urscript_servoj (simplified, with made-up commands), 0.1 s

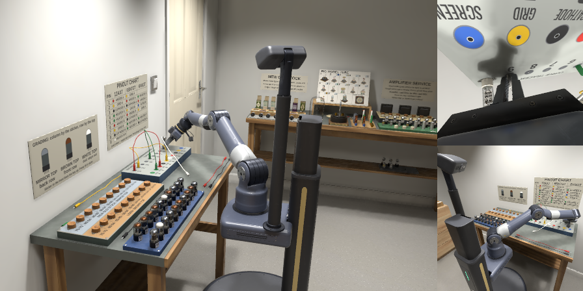R joints 49 69 27 41 71 -76, 640 -447 64, 64 22 -74, -32 95 0, 10. Torso joints 378. Base. Camera -168 1675 767, 21 -93 -29, -97 -23 3
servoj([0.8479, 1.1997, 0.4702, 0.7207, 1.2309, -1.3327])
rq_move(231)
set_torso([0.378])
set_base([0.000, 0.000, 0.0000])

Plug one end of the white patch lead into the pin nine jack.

servoj([0.8476, 1.2003, 0.4688, 0.7198, 1.2318, -1.3310])
rq_move(196)
set_base([0.000, 0.000, 0.0002])
